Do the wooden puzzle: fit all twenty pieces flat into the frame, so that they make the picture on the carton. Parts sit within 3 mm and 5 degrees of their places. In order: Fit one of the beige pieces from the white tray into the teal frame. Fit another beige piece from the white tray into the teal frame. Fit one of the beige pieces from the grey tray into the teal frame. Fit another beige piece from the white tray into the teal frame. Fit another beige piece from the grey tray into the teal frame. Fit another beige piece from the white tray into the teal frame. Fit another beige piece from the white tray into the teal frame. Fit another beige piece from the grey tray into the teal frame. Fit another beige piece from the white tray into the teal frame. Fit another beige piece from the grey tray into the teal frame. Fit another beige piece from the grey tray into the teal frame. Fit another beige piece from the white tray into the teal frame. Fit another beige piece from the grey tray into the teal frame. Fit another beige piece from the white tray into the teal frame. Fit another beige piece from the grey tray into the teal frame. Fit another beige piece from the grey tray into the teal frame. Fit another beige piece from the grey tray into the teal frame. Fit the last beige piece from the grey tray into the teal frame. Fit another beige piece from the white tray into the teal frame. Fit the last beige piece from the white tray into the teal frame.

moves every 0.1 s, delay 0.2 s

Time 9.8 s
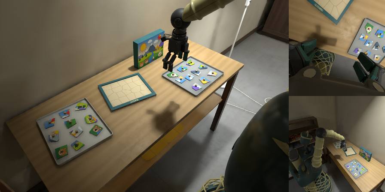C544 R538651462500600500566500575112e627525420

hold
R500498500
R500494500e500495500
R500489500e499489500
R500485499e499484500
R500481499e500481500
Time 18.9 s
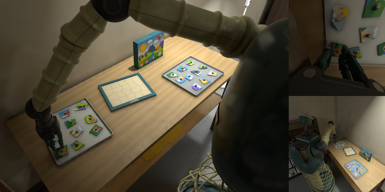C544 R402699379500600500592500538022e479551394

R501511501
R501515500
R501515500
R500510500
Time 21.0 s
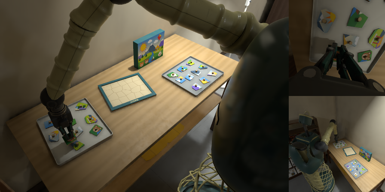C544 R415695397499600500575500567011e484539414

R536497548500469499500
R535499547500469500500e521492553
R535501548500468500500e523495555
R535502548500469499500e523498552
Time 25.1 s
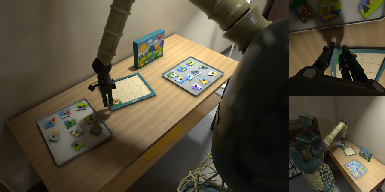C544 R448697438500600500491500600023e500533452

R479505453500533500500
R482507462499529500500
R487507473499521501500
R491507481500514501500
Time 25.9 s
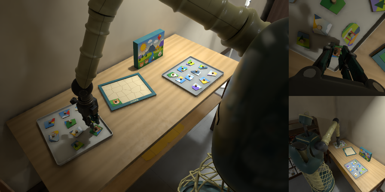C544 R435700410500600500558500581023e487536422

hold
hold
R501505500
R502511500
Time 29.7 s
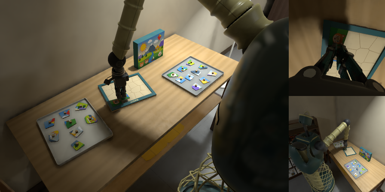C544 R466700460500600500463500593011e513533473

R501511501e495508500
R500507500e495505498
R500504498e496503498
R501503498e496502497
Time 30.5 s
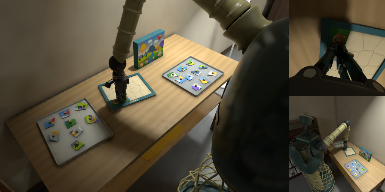C544 R466706460500600500463500593011e511538473

hold
hold
R500501500499500500514
R500501500500500500511
hold
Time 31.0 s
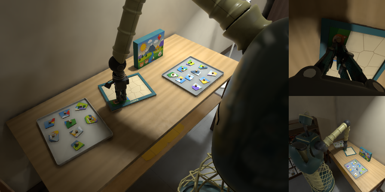C544 R466706460500600500463500593011e511538474

R500499499
R502493500
R504484503
R511481509500505500500
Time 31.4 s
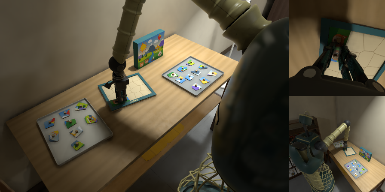C544 R466706460500600500463500593022e511537473

R521486516500513500500
R531490524500521500500
R540491532500529500500
R546490536500533500500
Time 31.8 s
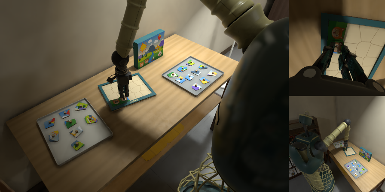C544 R473699465500600500475500597022e518529475

R547491537500533500500
R546493536500533499500
R546494536500534499500
R546495537500534499500
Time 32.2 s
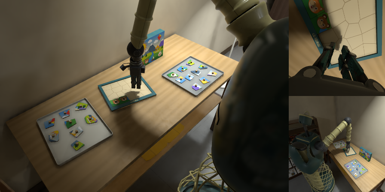C544 R492695481499600500524500597022e529522480

R547496537501533499500
R546497536501533499500
R546498536500534499500
R546498537500534499500
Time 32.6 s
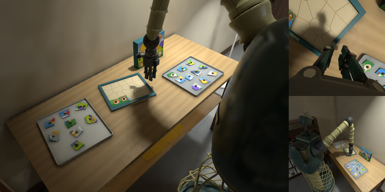C544 R510694495500600500564501577022e538520485

R547500537501533500500e534500518
R547501536501534499500e534502518
R545502535501533499500e533503517
R545502536501533499500e531504516
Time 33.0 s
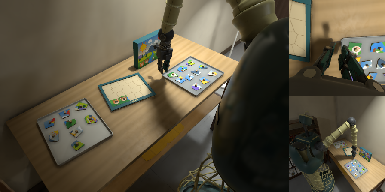C544 R530693512499600500594501535022e554519494

R547504537500534500500e531506515
R543505535500532500500e528507514
R538505530501528499500e524508511
R529504523501522499500e517507508
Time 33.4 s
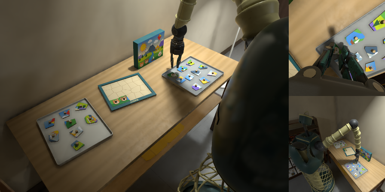C544 R553695530499600499598501479022e573522504

R520503515501515499500e510506506
R512502509501509499500e504504504
R506502504501504500500e501503502
R503501501501502500500
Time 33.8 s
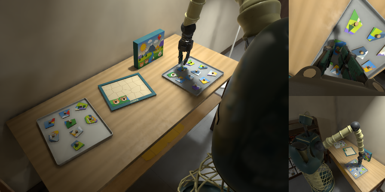C544 R564697539500600500587500451022e580524507

R501499500
hold
hold
hold
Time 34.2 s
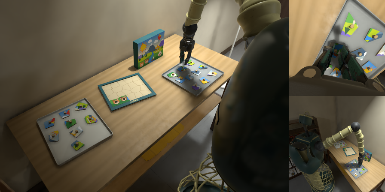C544 R565698540500600500586500448022e579525507

R500509499
R500518499
R500521500
R500518500
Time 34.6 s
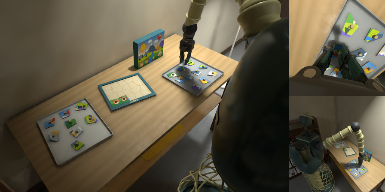C544 R566700540500600500586500448022e578528509

R500511499
R500503498
R499499498
hold
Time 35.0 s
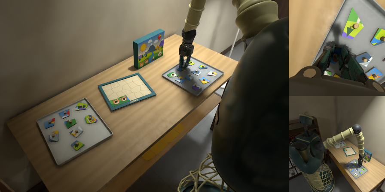C544 R566707540500600500586500448022e577533511

hold
hold
hold
hold
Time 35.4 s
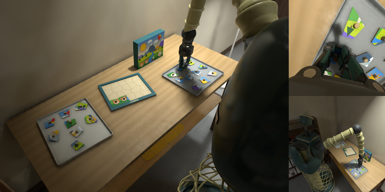C544 R565707540500600500586500448022e577533511

R500501500499500500478
hold
hold
R500499500
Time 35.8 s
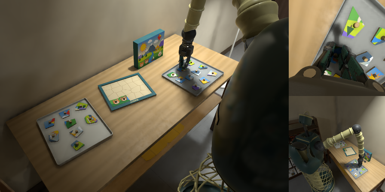C544 R565707540500600500586500448012e577533512

R499491498
R497478496
R489474491501497500500
R479481483500492500500
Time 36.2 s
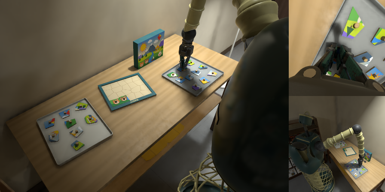C544 R565705540500600499586500448011e578529509

R468489474500488499500
R459491468500484500500
R455492465500482500500
R455493464500482500500
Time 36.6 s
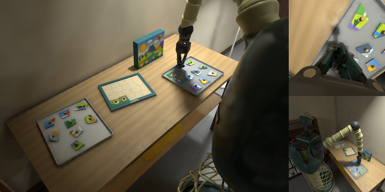C544 R554698531500600500592500461011e566523502

R455495465499482500500
R454496466499481501500
R455497466499481501500
R455498464499482500500e469498481
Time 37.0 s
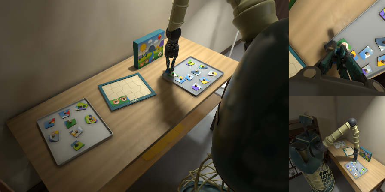C544 R535695516501600500599499488011e549520493

R453498463500482500500
R454500464500481501500
R454502465499481501500
R454503465499482501500
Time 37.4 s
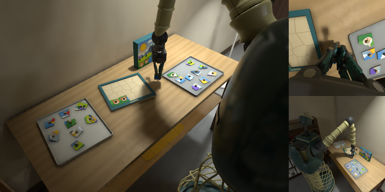C544 R515694500501600501599499516011e534520482

R454505465500482500500
R454506465500481500500
R458506467499482501500
R464506471499484501500
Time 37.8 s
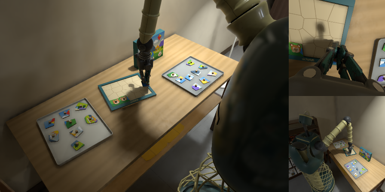C544 R495696485501600500590499543011e519523471

R471506478500488501500
R480505484500492500500
R488504490500495501500
R494502495
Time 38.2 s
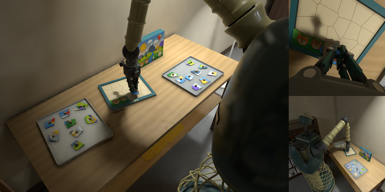C544 R480699473501600500579499561011e511526464

R498501499
hold
R500500499
hold
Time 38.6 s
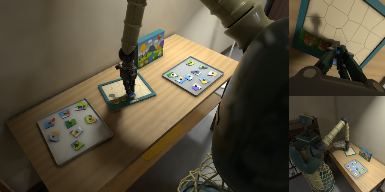C544 R477700471500600500577500564011e510527464

hold
R501506500
R502511500500499499500
R501511500
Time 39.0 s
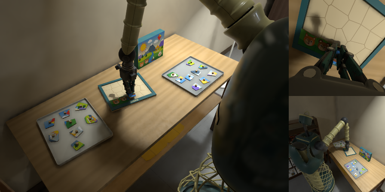C544 R477700471499600500577500564011e510528463

R500507500500500500500
R500504499
R500503498
R500503498
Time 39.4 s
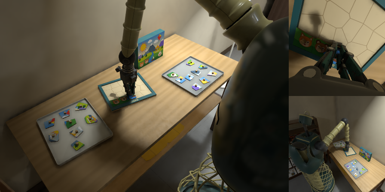C544 R478705471501600500577500564011e508531464

R500503499
hold
hold
R500500500500500500514
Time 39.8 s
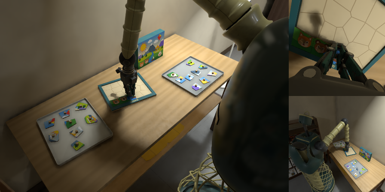C544 R478706471500600500577500564011e507532464

R500500500500500500511
hold
hold
R499494498e505496503
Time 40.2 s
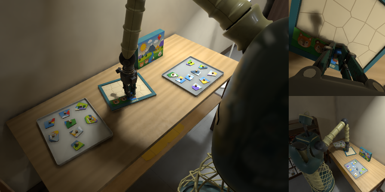C544 R478706471500600500577500564022e507532464

R496484497e509488501
R488480492500504500500e505485493
R479484484500511500500e495490483
R467489477500518500500
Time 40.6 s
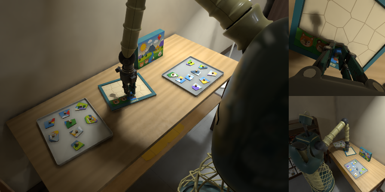C544 R476702470500600500577500564022e509528463

R458491471500524500500
R453491467500527500500
R452492467500528500500
R452495466500528500500
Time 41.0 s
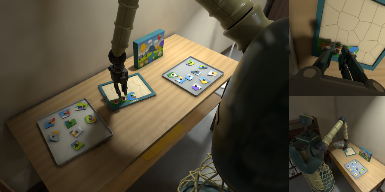C544 R461697459500600500593500538022e501527448

R452498467500528500500
R452500467500528501500
R452501467500528501500
R453504467500528500500e480520458
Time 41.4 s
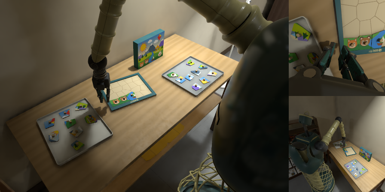C544 R440695445501600500600499496022e491531429

R452506467500528500500e481524459
R456508469500526501500e483525461
R461508473500524501500e486524465
R470507479500519501500e490520474
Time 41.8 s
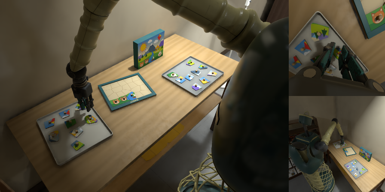C544 R419697430501600500589499455022e483541410

R480506486501513501500e493516482
R488505492500507501500e496510490
R493503496500503501500e498506495
R497501499
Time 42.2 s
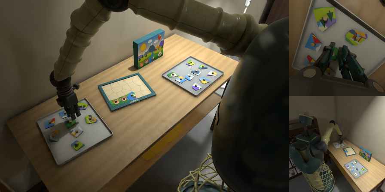C544 R408700422501600500575500434022e479549401

hold
hold
hold
hold
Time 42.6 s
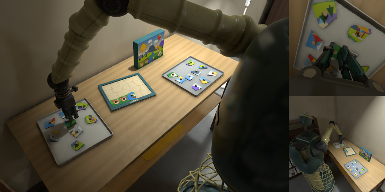C544 R407700421500600500574500433022e479550400

R500505501
R499511501
R499514500
R500513500
R501508500
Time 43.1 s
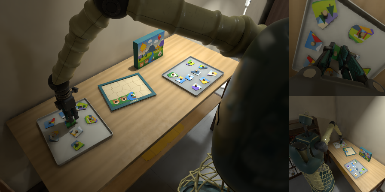C544 R406704421500600500574500433022e478553401

R501503500
hold
hold
R500500500500501500478
hold
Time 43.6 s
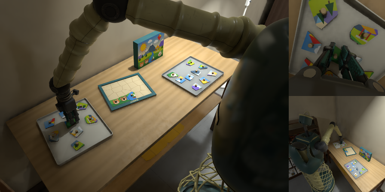C544 R406707421500600500574500433022e478554401

hold
hold
R502493500
R504479502
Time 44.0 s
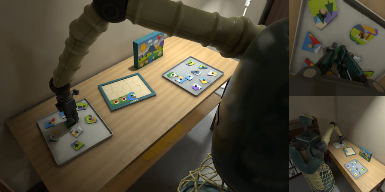C544 R406707422500600500573500432011e478555401

R511474507500496500500
R522480514500490500500
R533489522500484499500
R541492527500479499500
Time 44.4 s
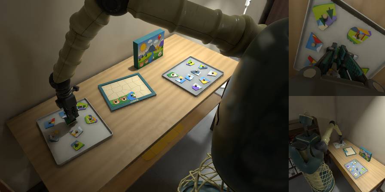C544 R410699424499600500576501435011e481545404

R546492530500476500500
R548492531500475500500
R548494531500474499500e521478546
R548496530500475499500e521482546
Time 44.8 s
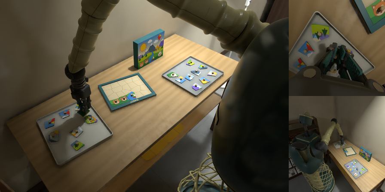C544 R428695436499600500593501463011e488533420

R547498531500475499500e521485543
R547499531500475499500e522488540
R548501530500475499500
R548503530500476499500
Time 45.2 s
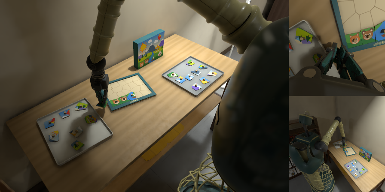C544 R449694450499600500600501501011e498526439

R547504531500476500500
R547506531500475500500
R544507528500476499500
R539507524500479499500
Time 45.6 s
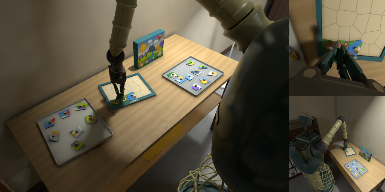C544 R470696463499600500592501538011e508524457

R530507519501484500500
R521506513501489500500
R512504508500493499500
R507503504
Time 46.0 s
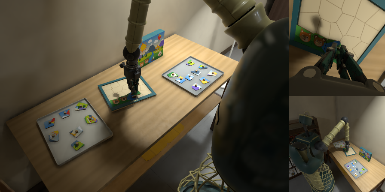C544 R485699473499600500578501563011e514525466

R503502502
R501500500
hold
hold
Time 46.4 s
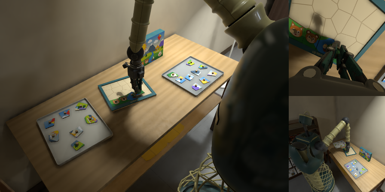C544 R488700475500600500575500566011e515526468

hold
R500505500
R500511500
R500511500
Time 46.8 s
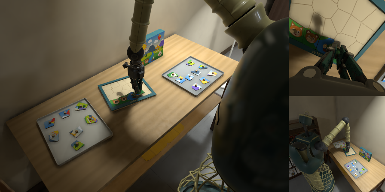C544 R488700475500600500575500566011e515526468

R499507499
R500504498
R500503498
R500503499
